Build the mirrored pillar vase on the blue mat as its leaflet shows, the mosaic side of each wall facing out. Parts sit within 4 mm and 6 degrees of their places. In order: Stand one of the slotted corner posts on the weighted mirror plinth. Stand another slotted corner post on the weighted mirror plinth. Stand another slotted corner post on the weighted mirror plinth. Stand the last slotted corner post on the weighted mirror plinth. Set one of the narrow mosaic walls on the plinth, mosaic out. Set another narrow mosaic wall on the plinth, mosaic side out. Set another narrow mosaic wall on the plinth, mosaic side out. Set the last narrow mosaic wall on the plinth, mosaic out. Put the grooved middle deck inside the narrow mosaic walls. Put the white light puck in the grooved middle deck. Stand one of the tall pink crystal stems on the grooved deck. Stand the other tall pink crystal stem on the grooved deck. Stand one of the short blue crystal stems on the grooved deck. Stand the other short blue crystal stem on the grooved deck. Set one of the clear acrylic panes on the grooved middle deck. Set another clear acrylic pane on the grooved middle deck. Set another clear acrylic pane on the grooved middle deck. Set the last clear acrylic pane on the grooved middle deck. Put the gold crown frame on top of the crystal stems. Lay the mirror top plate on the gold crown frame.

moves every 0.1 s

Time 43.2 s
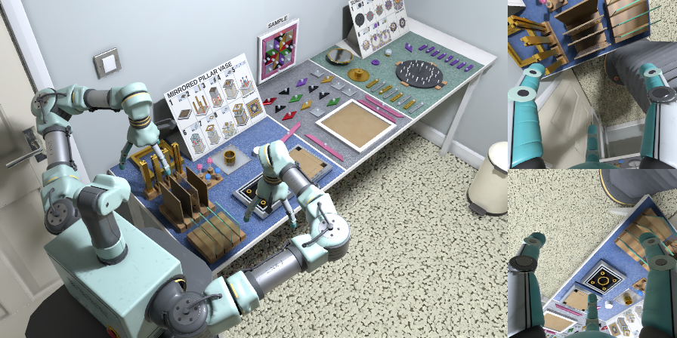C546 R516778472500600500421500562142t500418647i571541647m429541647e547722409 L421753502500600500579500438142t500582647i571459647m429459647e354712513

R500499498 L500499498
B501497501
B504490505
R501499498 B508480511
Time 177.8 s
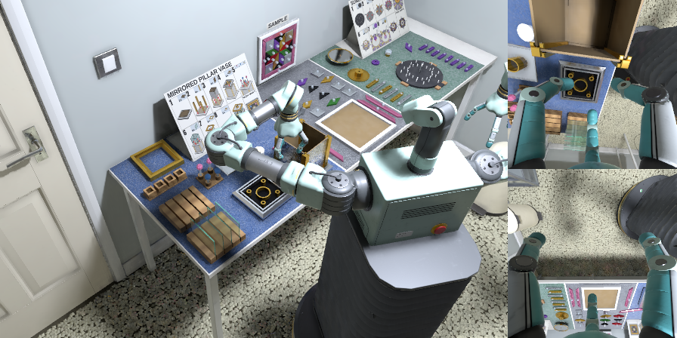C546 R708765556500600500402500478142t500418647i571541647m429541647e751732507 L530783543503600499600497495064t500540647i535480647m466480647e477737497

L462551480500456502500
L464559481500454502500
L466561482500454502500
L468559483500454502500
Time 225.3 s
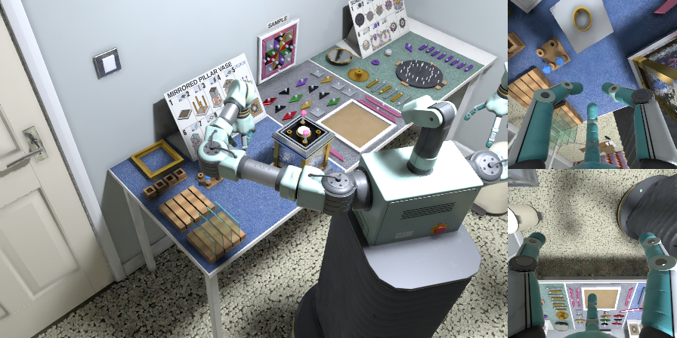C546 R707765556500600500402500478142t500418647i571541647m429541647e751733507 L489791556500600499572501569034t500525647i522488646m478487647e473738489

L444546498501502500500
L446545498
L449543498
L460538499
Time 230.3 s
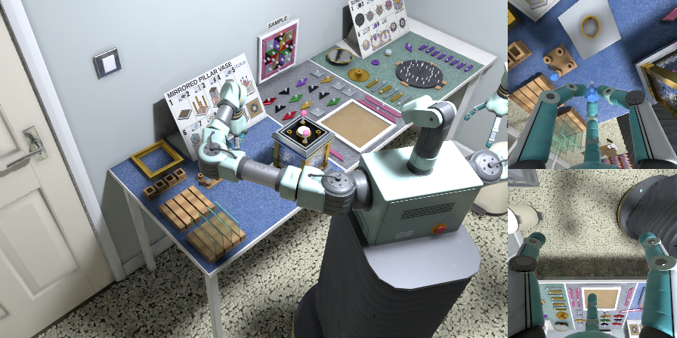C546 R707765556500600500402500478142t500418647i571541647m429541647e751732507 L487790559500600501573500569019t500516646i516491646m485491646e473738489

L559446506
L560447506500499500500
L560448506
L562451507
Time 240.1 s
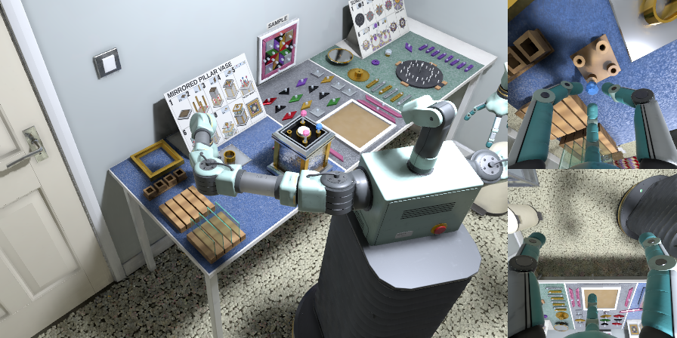C546 R707765556500600500402500478142t500418647i571541647m429541647e751732507 L458817548500600500573500568034t500525646i522488646m478488646e471747479

L500519499
L500510499501501500500
hold
hold
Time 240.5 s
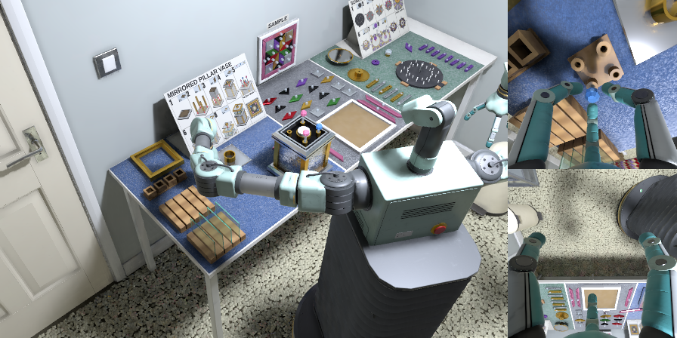C546 R707765556500600500402500478142t500418647i571541647m429541647e751732507 L458821548500600501574500568034t500525646i522488646m478488646e471749479

L501499498500500500500
hold
Lt500496500i497501500m503502500
Lt500495500i496502500m504502500
Lt500495500m504502500
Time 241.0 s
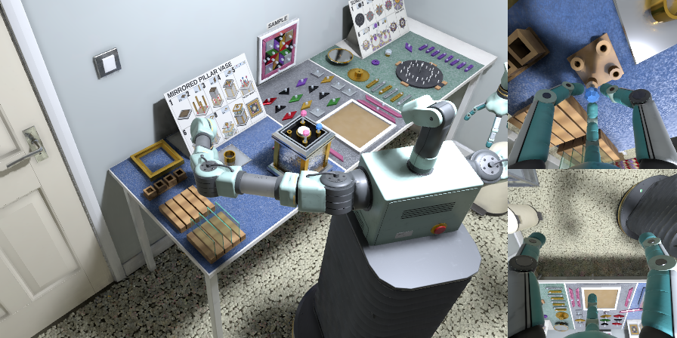C546 R707765556500600500402500478142t500418647i571541647m429541647e751732507 L458821548500600501574500568028t500521647i519489646m481489646e471749479

Lt500495500i496502500m504502500
Lt500495500i496502500m504502500
Lt500495500i496502500m504502500
Lt500499500i499501500m502501500
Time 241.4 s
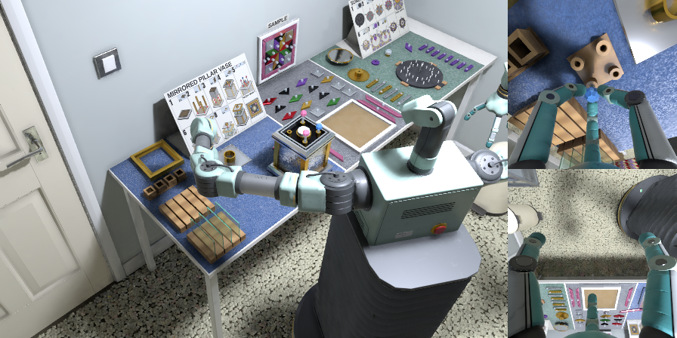C546 R707765556500600500402500478142t500418647i571541647m429541647e751732507 L458821548500600501574500568021t500517647i516490647m484490647e471749479

Lt500497498i496503498m504503498
Lt500494497i492505496m508505496
hold
L500497500m508505496
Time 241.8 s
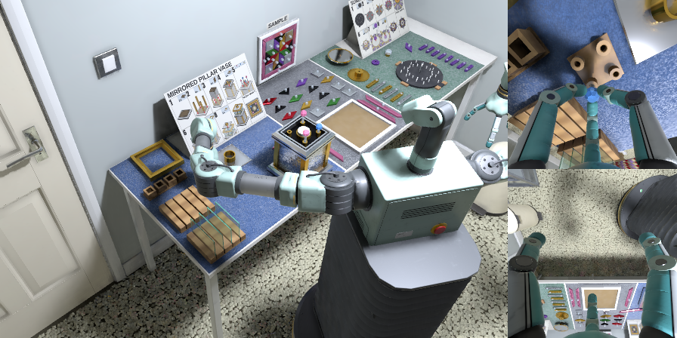C546 R707765556500600500402500478142t500418647i571541647m429541647e751732507 L458821548500600501574500568019t500517646i516491646m485491646e471749479

L500487499
L501475500
L506459500
L513447502
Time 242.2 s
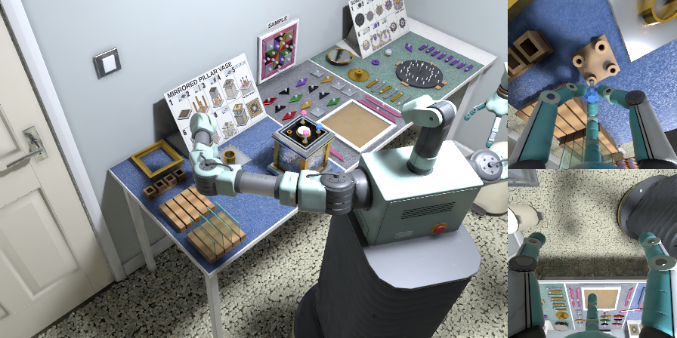C546 R707765556500600500402500478142t500418647i571541647m429541647e751732507 L459814548500600501574500568019t500517646i516491646m485491646e471747478

L527444506
L540446510500499500500
L551450512
L556453514
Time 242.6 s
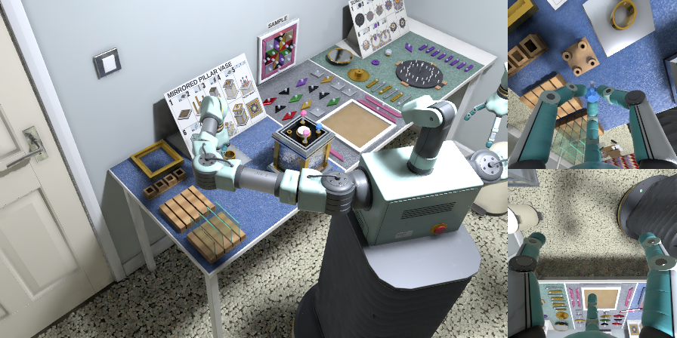C546 R707765556500600500402500479142t500418647i571541647m429541647e751732507 L470798551499600501573500568019t500517646i516491646m485491646e470741479

L558454514500499500500
L559454514
L559454514e511486531
L559454514500499499500
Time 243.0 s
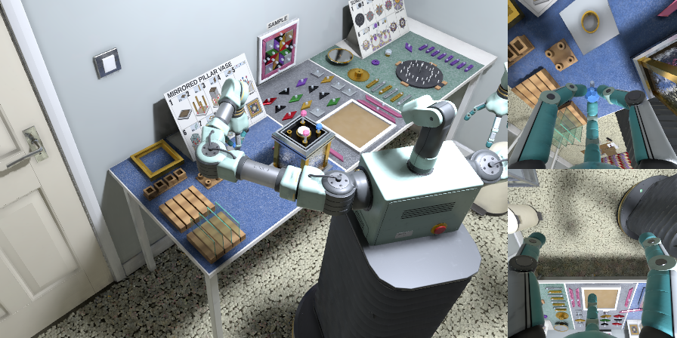C546 R707765556500600500402500478142t500418647i571541647m429541647e751732507 L488785556499600501573500569019t500517646i516491646m485491646e472736486

L559455514
L559455514499498499500
L559455514
L561457514
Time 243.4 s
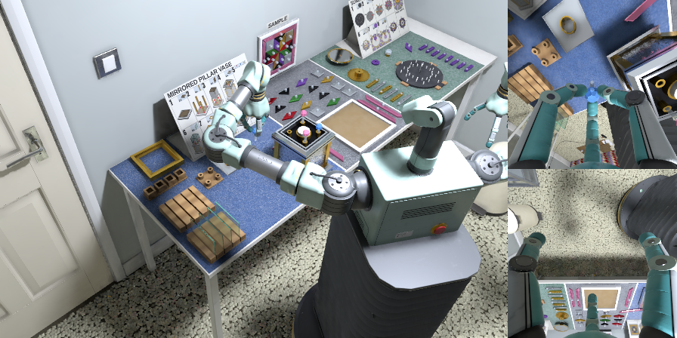C546 R707765556500600500402500479142t500418647i571541647m429541647e751732507 L506772561500600500571500570019t500517646i516491646m485491646e477731496

L563462515500499500500
L565469516
L565478516500499500500
L562488515500499500500
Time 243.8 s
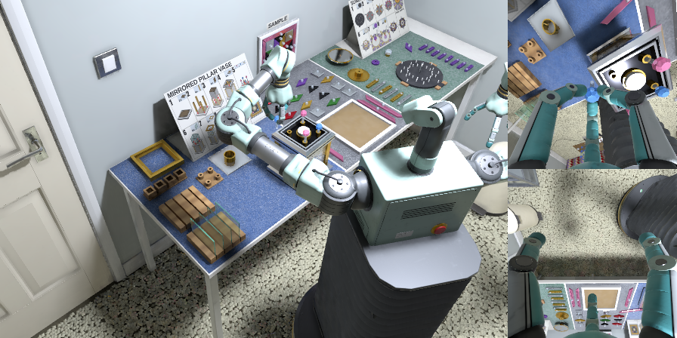C546 R708765556500600500402500478142t500418647i571541647m429541647e751732507 L525763566500600501571500570019t500517646i516491646m485491646e485724509

L547502511
L530513506
L513515502
L504510500
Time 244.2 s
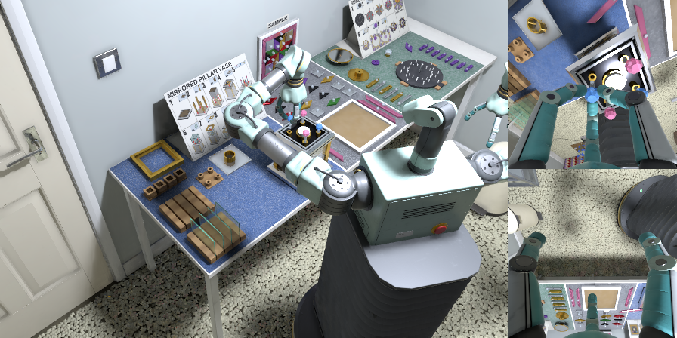C546 R708765556500600500402500478142t500418647i571541647m429541647e751732507 L535766569499600500570500571019t500517646i516491646m485491646e491725516

hold
hold
hold
hold
hold
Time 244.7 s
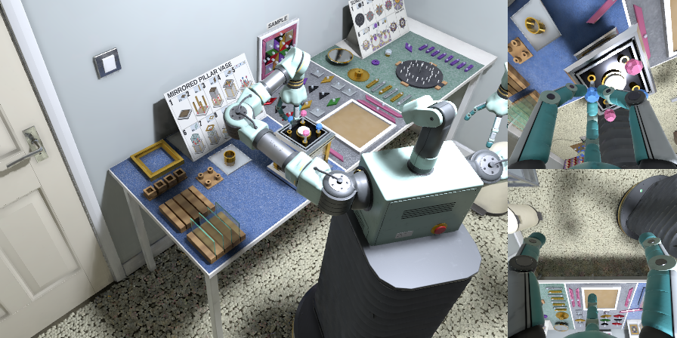C546 R708765556500600500402500478142t500418647i571541647m429541647e751732507 L535766569500600500571500571019t500517646i516491646m485491646e491726517

hold
hold
hold
L498499498
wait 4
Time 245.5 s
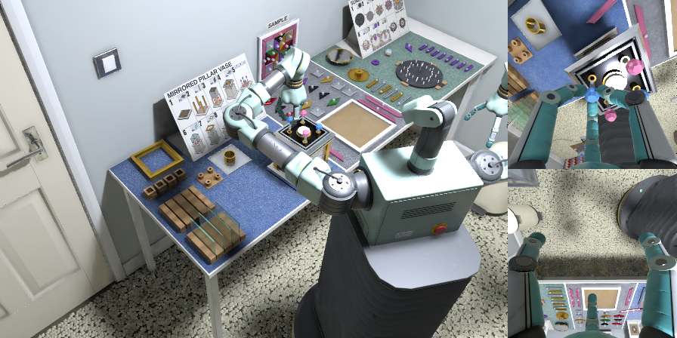C546 R708765556500600500402500478142t500418647i571541647m429541647e751732507 L535766569500600500571500571019t500517646i516491646m485491646e491726516

Li493505496m506505496
hold
hold
L499503500500499501500
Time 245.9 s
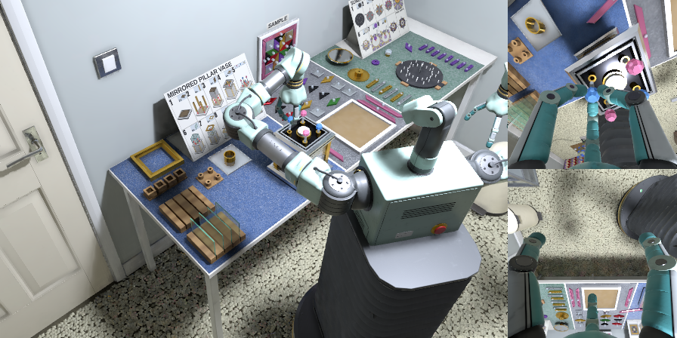C546 R708765556500600500402500478142t500418647i571541647m429541647e751732507 L535766569500600500571500571019t500517647i515491646m484492646e491726516

L499507501499499501500e503506504
L499510501e503510505
L499512500
L500512500
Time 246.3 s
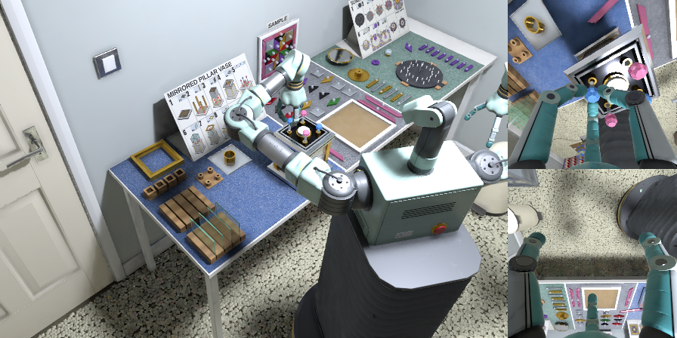C546 R708765556500600500402500478142t500418647i571541647m429541647e751732507 L535769569499600499570501571019t500517647i515491646m484492646e492728517

L499514499
L499514499
L499514498
L499510498
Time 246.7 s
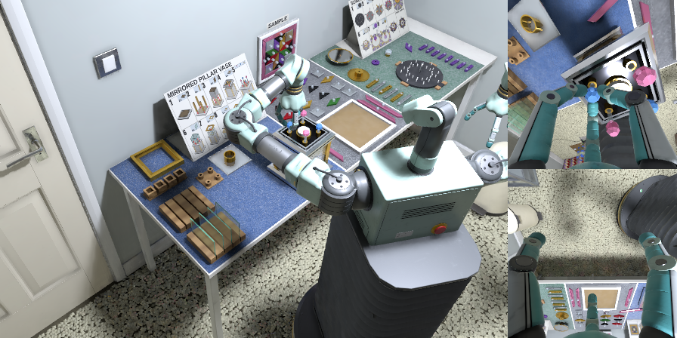C546 R708765556500600500402500478142t500418647i571541647m429541647e751732507 L535774569499600499570501572019t500517647i515491646m484492646e491732517

hold
L499502499
hold
hold
hold
